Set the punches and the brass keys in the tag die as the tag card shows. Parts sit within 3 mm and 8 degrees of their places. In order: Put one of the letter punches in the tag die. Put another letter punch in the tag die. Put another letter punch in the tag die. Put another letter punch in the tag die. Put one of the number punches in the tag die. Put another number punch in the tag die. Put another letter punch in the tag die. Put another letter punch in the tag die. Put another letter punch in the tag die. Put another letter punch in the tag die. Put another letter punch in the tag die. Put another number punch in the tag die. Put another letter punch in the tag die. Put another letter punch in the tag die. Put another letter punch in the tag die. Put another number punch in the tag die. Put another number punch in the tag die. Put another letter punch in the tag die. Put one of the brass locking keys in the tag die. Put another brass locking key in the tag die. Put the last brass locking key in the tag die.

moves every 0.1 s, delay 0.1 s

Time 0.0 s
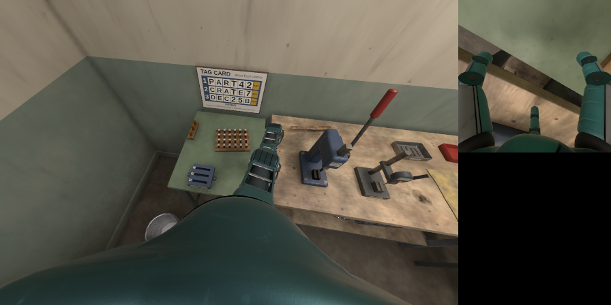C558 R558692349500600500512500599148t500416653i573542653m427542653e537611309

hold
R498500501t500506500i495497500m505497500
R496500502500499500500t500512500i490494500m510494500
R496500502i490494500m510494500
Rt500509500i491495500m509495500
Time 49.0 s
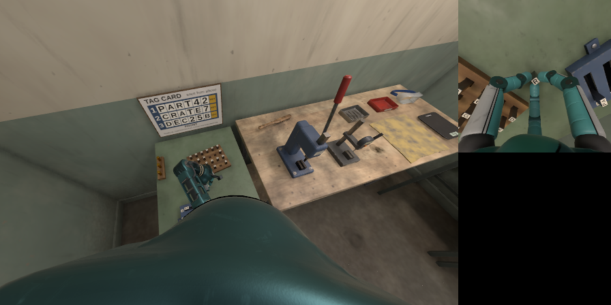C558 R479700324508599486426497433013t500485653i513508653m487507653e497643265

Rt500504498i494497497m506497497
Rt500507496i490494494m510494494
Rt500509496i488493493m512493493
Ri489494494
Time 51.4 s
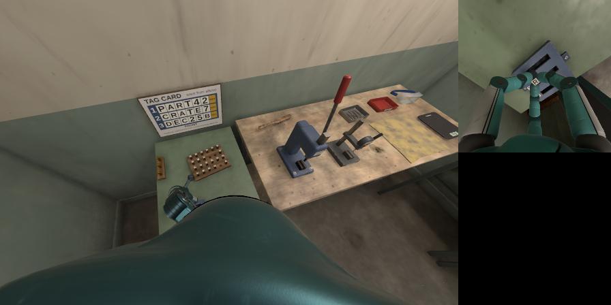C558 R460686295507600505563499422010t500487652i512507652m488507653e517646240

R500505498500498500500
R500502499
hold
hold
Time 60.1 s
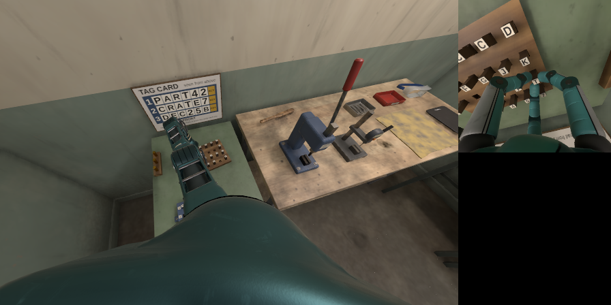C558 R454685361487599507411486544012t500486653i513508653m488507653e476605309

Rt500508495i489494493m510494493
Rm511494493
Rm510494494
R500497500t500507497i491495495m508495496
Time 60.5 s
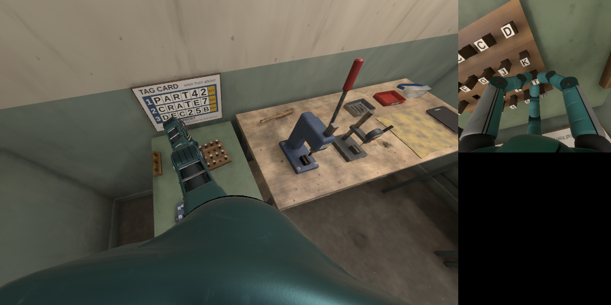C558 R454685361487599507411486544010t500486652i512507652m489506651e476606309

R500492500t500506498i492495496m507496497
R500485500499499500500i493496496m506496497
R500478500497498499500t500506497
R499473506498501497500i494496497m506496497
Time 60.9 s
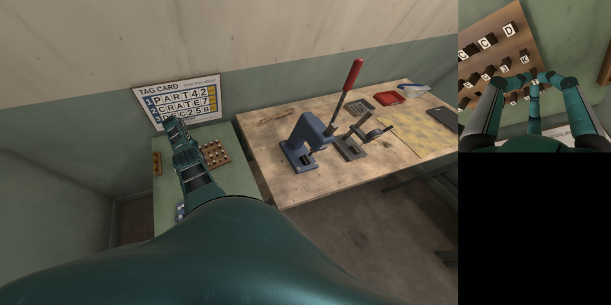C558 R454681361487599506411486543010t500486652i512507652m489506652e476607308

R497471516503507497500t500505497m506496497
R496477525512516499500i494496497m505497497
R496488532521525502500i494496497
R498495532526531504500
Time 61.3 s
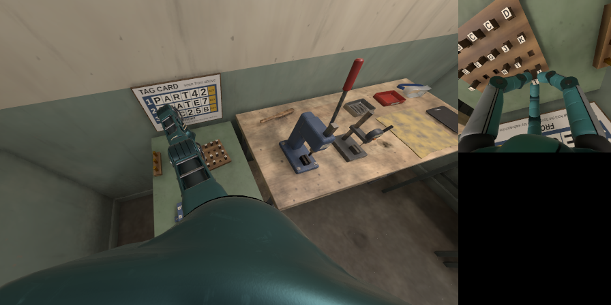C558 R453670367491599514416485552010t500486652i512507652m489506652e475601311

R501494527526533506500i494496497
R505491520525534508500i494496497
R508489513523535510500i495496497
R512489506521536511500i495496497
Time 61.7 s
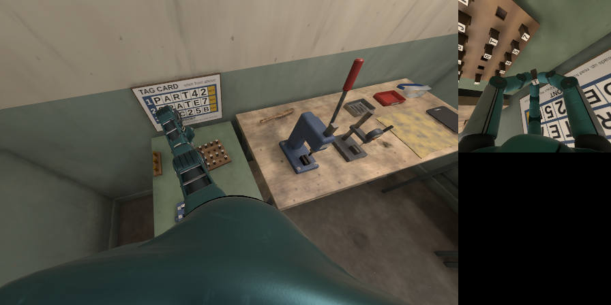C558 R454666381502583556457451575010t500486652i512507652m489506652e478614304

R515490499519537512500
R516491491517537514500
R517492484515537516500
R518495477513538517500
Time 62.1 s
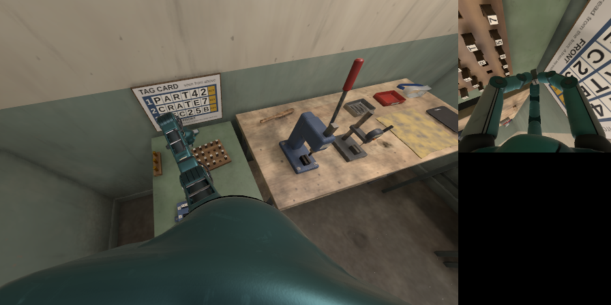C558 R461661380523568569511427568010t500486652i512507652m489506652e482625294

R517497471510538518500
R515500464508538519500
R513503458506537520500
R510506453503537522500i495496497m504496498
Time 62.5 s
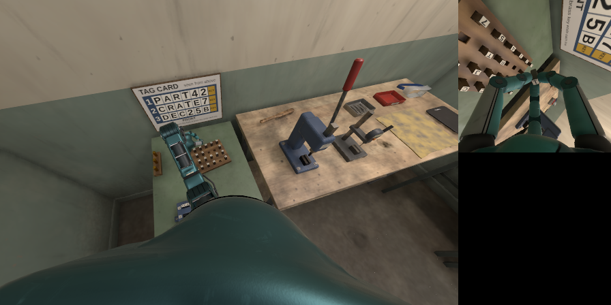C558 R469660366542568560562430535010t500486652i512507652m489506652e488634283

R506508449501536523500i495495497m504496498
R503509446498534522500i495495497m504496498
R500509446496531521500i495495497m505496497
R496508447495528520500i495495497m505496497
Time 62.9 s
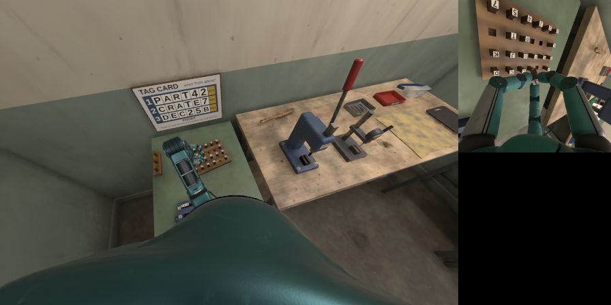C558 R471664342542583537590457494011t500486652i512507652m489506652e494641270

R494508447493526519500i495495497m505496497
R493506450492523518500i495495497m504496497
R492504454492520516500i495495497m504496498
R493503459491516513500i495495497m504496498
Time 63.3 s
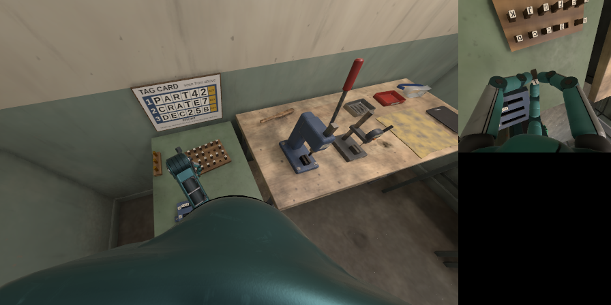C558 R468667319526595515591481463010t500486652i512507652m489506652e501645257

R493503463491513511500i495495497m504496498
R494503468493511509500i495495497m504496497
R495504472493510508500i495495497m504496497
R496506477494508507500i495495497m504496497
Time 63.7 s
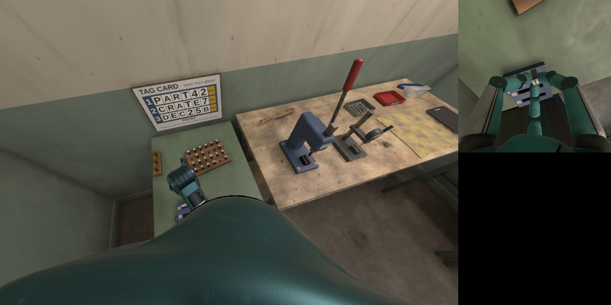C558 R465669303511599500585490448010t500486652i512507652m489506652e507646249

R497508483496505505500i495495497m504496498
R498508489497503503500i495495497m504496498
R499508494i495495497m504496498
R499506498i495495497m504496498
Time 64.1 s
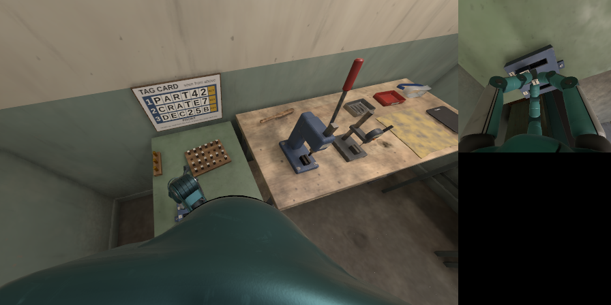C558 R463672296504600493581493442011t500486652i512507652m489506652e510647245

R500502499499500500500i495495497m504496498
R500500500i495495497m504496498
Ri495495497m504495497
Ri495495497m504495497
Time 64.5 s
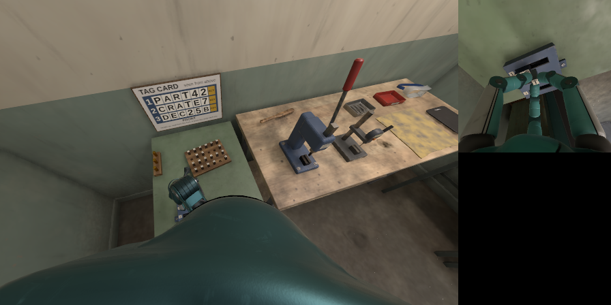C558 R463673296504600493581492442011t500486652i512507652m489506652e510647245

R501501500500500501500i495495497m504495497
R501503500499500503500i495495497m504496498
R500506500498499504500i495495497m504496498
R500511500i495495497m504496498
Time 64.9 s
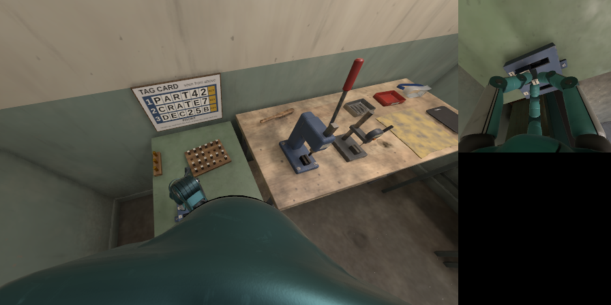C558 R463674296502600491581494442011t500486652i512507652m489506652e511647243

R500513500i496495497m504495497
R500513500i496495497m504495497
R499512500i496495497m504495497
R499510500t500506498i496495498m503496498
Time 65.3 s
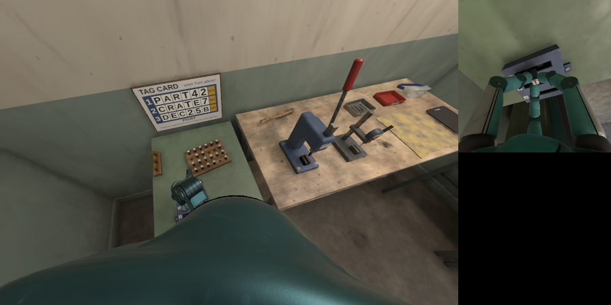C558 R463679296500600490582494443010t500486652i512507652m489506652e512647242

R499507500i496495498m503496498
R499506500i496495498m503496498
R499505499i495495497m504496498
R499505499t500505497i495495497m503496498
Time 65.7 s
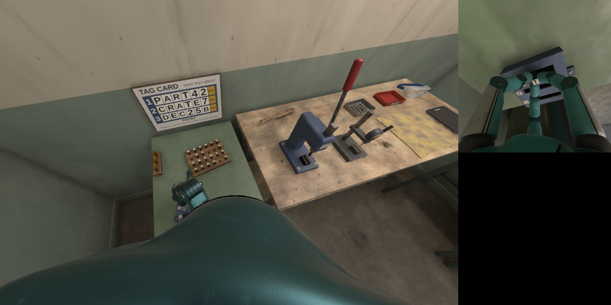C558 R462682296500600491582494443010t500486652i512507652m489506652e513647241

Ri495495497m503496498
R499504499i496495497m503496498
Ri496495498m504495498
Ri497495498m504495498
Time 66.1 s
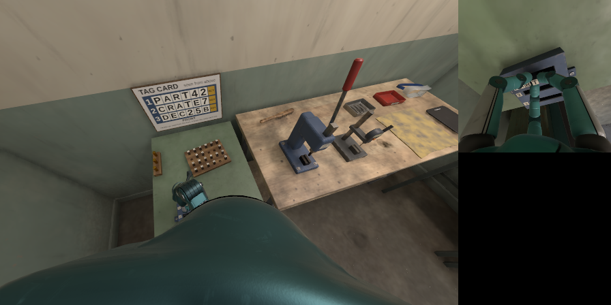C558 R462684296500600491582495443010t500486652i512507652m489507652e513646241

Ri497495498m504495498
Rt500503499i498498499m502498499
Rt500501500i500500499m500500499
Rt500499500i501500500m499501500
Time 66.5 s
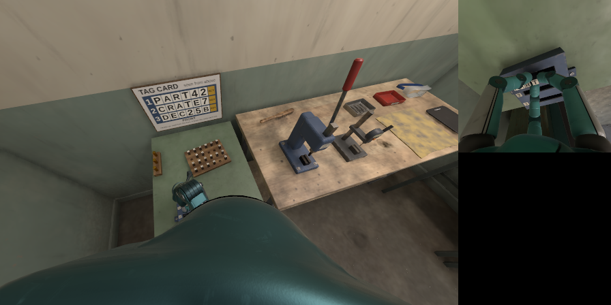C558 R462684296500600491582495443011t500486652i512507652m489507652e513646241

Rt500498500i501501500m498501500
Rt500498499i502501500m498501500
hold
hold
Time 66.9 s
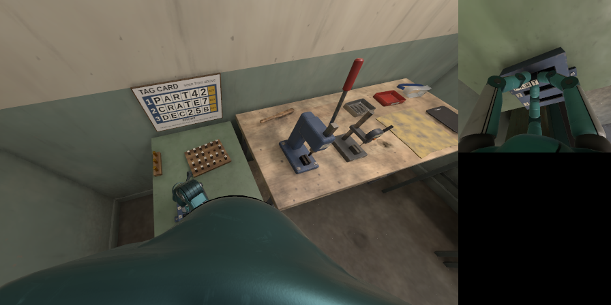C558 R462684296500600491582494443015t500483652i513508652m486508652e513646240

hold
hold
hold
R500498500
R500491500e500491500
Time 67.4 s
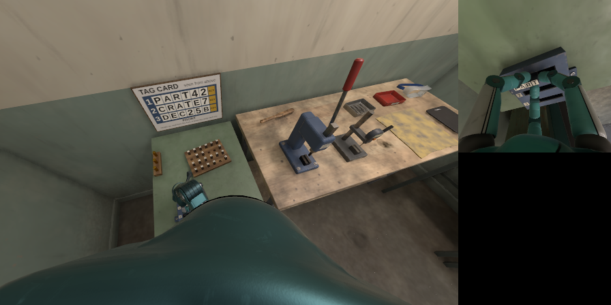C558 R462684296500600491582494443017t500483651i514508652m486508652e513646240

R500483500e500482500
R500477500e500478500
R500475500t500499500i501501500m499501500e499479501
R500475500t500499501m498501501e499479501
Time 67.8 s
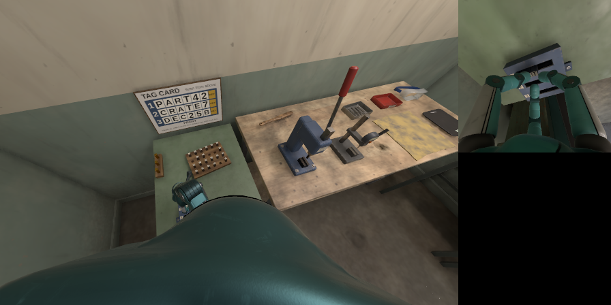C558 R462683296500600491582494443017t500483651i515508652m486508652e513647241

R500478500e500479500
R500482500e501479499
R500489500e501482498
R500496500
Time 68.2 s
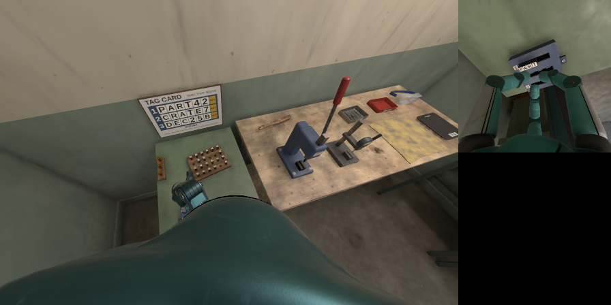C558 R462684296500600491582494443019t500482652i515509652m484509652e513646241

hold
hold
hold
hold
R500500505501501500500
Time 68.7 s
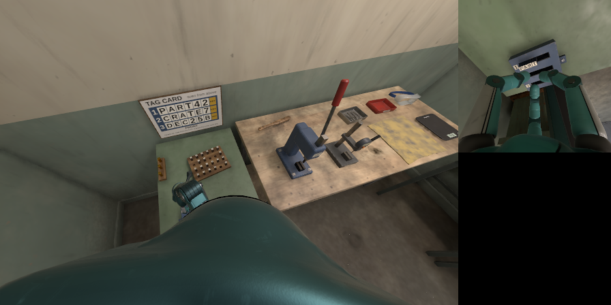C558 R462684296500600491582494443019t500482652i515509652m484509652e513646240

R501501511501502500500
R502501518501503501500
R501502526501505501500
R501503536502506501500
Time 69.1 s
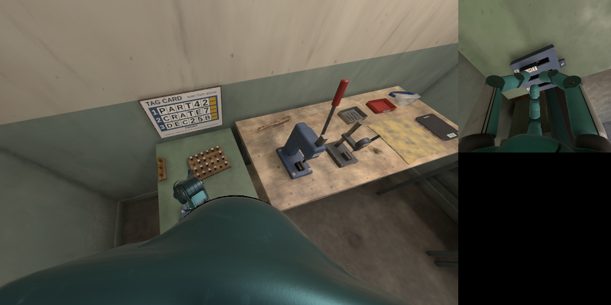C558 R463684302499600492580496440019t500482652i515509652m484509652e511647244

R502503544503507501500
R503504550504509501500
R503504554504510501500
R503504556504510501500
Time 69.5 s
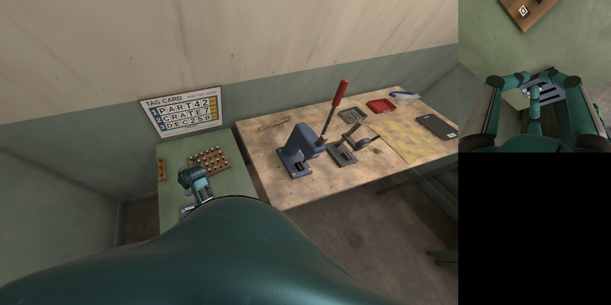C558 R463686319497600495573499432019t500482652i515509652m484509652e506646253

R503504556504510501500
R503504556505510501500
R503504554505510501500
R502504550505509501500
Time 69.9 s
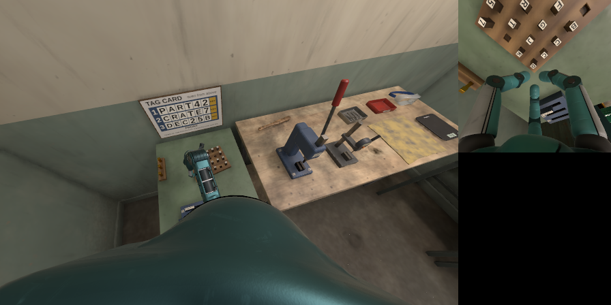C558 R464688346495600502561504421019t500482652i515509652m484509652e500641272

R502504546504508501500
R502503541504507501500
R501503537504506501500
R501505531503506500500
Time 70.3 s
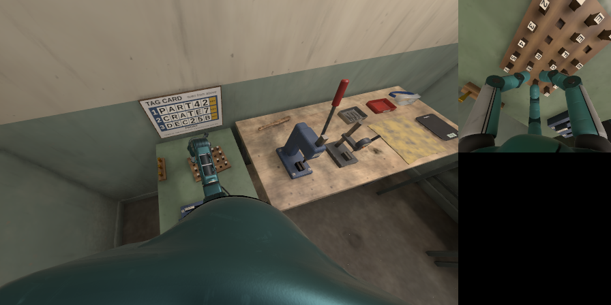C558 R465690366494600507551509414019t500482652i515509652m484509652e497635285

R501507525502505500500
R501509518502503500500
R500510512502502500500
R500509507
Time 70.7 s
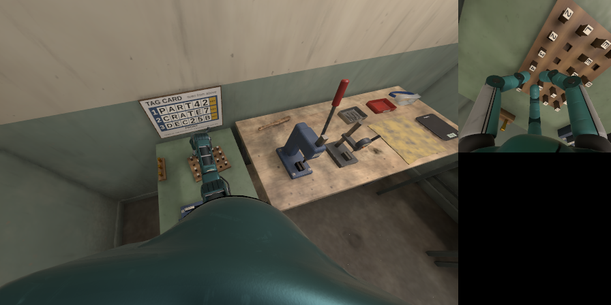C558 R466693376495599510545511412019t500482652i515509652m484509652e496630292

R500506503
hold
R500501500
hold
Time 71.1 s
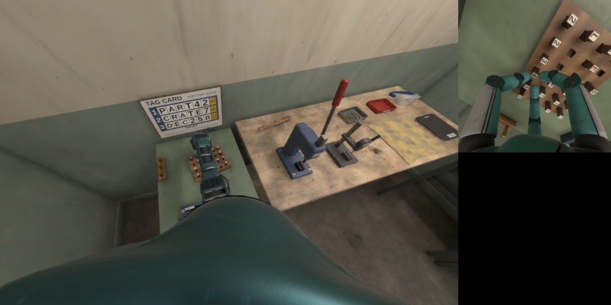C558 R466696378495599511545512411019t500482652i515509652m484509652e496630294

hold
R499503500
R499508499500501500500
R499510499
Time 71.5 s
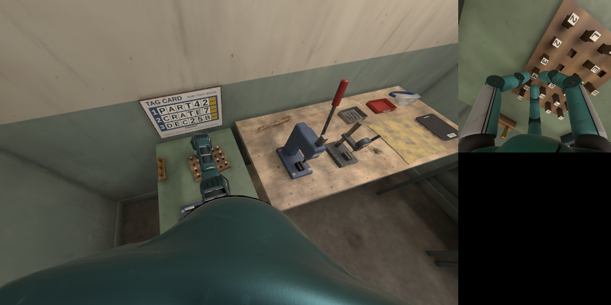C558 R466697378495599511544512411019t500482652i515509652m484509652e495629294

R499511500
R499510500
R500508500t500503500i499499500m502499500
R500505500t500505500i497498500m504497500
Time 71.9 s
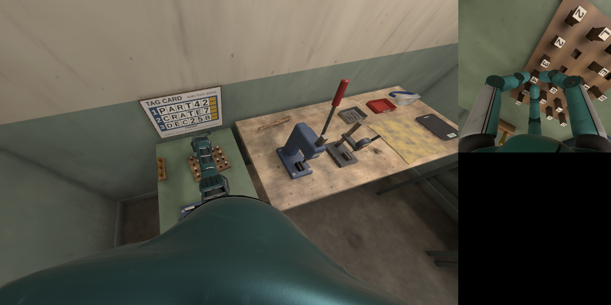C558 R465701377495599511544512411019t500482652i515509652m484509653e495629295

R501503500
Rt500505500i497498500m505497500
Rt500501500i501500500m502499500
Rt500503498i496498498m504497497
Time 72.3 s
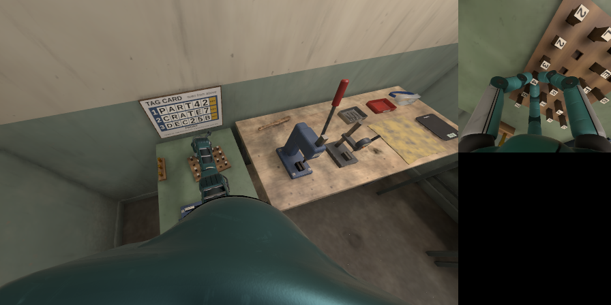C558 R465702378495599511544512411012t500487653i513508652m488507653e495628295

R500501500t500506497i492495496m508495495
Rt500508496i488493494m511494493
R500499500i490494495m510495495
R500495500t500505497i492495495m509495495
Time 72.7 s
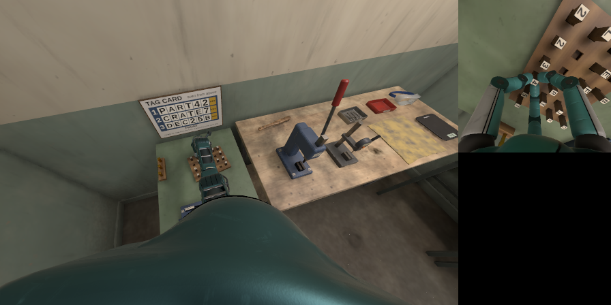C558 R465703377495599511544512411010t500488652i513507652m489507652e495628295

R500489500t500502499i495497498m505497498
R500481500
R499474498500499500500i496498498m505498498
R495470491500492500500i495497498
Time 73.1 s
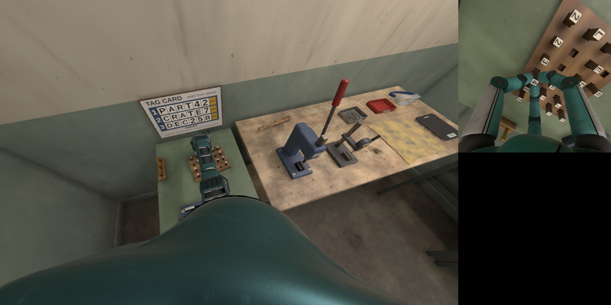C558 R465696377495599511544512411011t500487652i513508652m488507652e495629294

R490471481500483500500i495497497
R484481470500471500500i494497497m506497497
R479492461499461500500t500504498i493496496
R478499461499458500500m507497496
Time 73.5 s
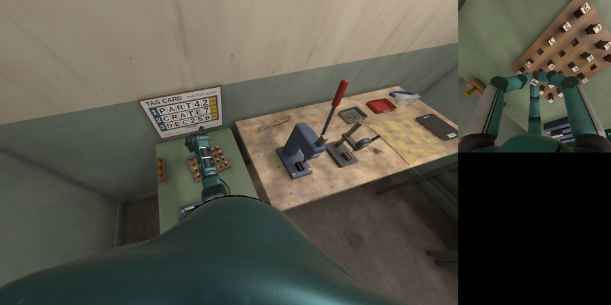C558 R459686365491599508576512436011t500487652i513507652m488507652e497635286

R480500464499457500500m507497496
R482500468499456500500m507497497
R483500471499456500500m506497497
R485500475499457500500
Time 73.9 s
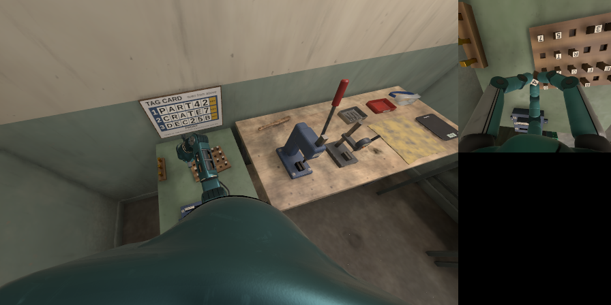C558 R452686352489599503599511487010t500488652i513507652m489507652e497635285

R486500478499457500500
R488500480499456500500
R489500482499457500500
R491500485500458500500
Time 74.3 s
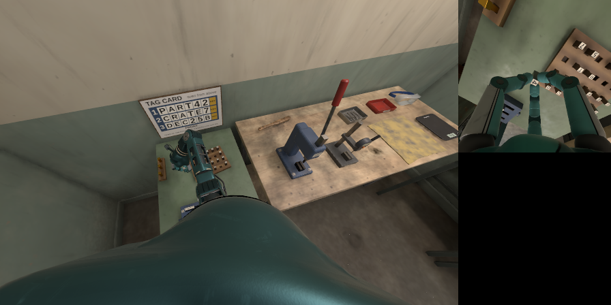C558 R446686342490599496586510550010t500488652i513507652m488507652e492631291

R492500486503460500500
R494500488511470503500
R496500489519481508500
R498500489524484510500t500503499i494497497m506498497
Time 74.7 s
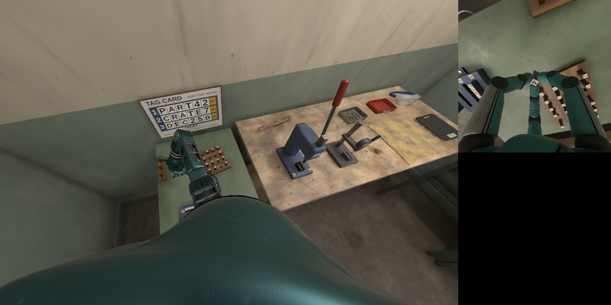C558 R443687336486599507548500588010t500488652i513507652m488507652e489631288

R499500490526478507500t500502499i496498498m505499498
R498501492527472503500m505499498
R498502494527468498500m505499498
R498502496525467494500i495497498m505499498
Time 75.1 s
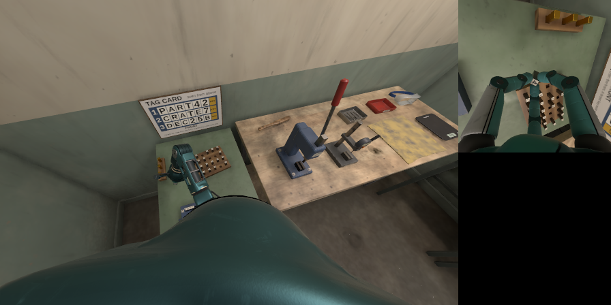C558 R442687334471588537511465593011t500487652i513508652m488507652e493640273

R498501497523466490500m505499498
R499500498521465487500i494497497m506498497
R500500498518465485500t500503499i493496497m507498497
R500500499515465483500m507498497
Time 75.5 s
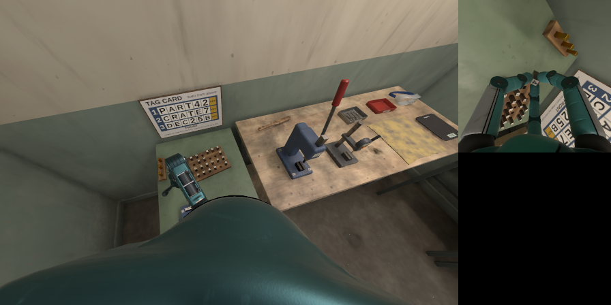C558 R441687333464581546464442573011t500487652i513507652m488507652e494642267

R499500499513464480500m507498497
R498500500510465478500t500504498m507498496
R498500500507465476500i493496496m507498496
R499500500504466475500m507498497
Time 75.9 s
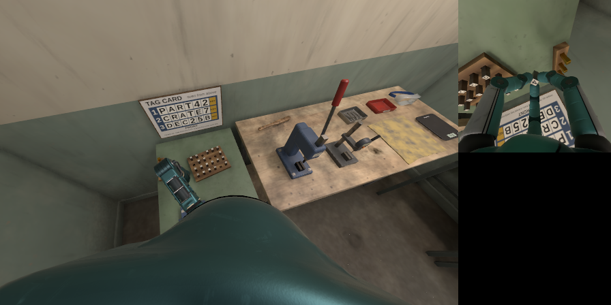C558 R441687332466585540414455525010t500488652i513507652m489507652e490641267

R499500500499468474500m507498497
R498500501495470474500t500503499i494496497m507498497
R498500501490475476500m507498497
R498502501486481478500m507498497
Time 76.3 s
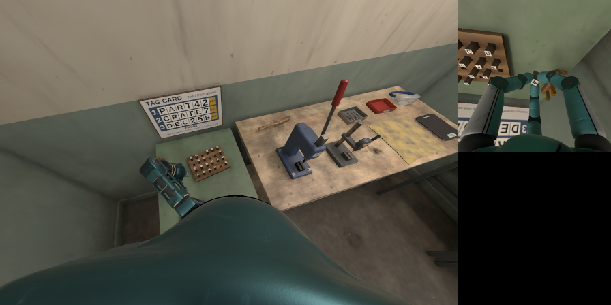C558 R441687332487597522402490484010t500487652i513507652m488507652e480636273

R498505502485489481500i493496496m507498497
R498508502486495484500m507498497
R499514500492495491500m507498497
R500520499497493497500m507498497
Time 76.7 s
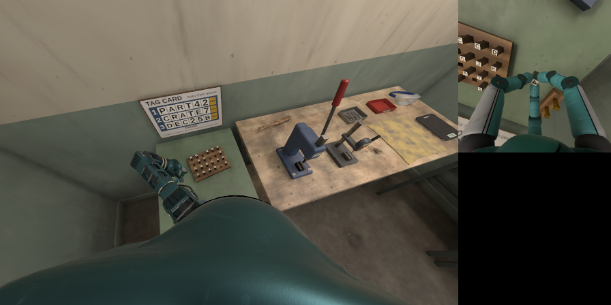C558 R441690332507600503404508472010t500487652i513507652m488507652e470627281

R502521499m507498497
R501516500m507498497
R500512500m507498497
R499508500t500502499i495497498m506499498
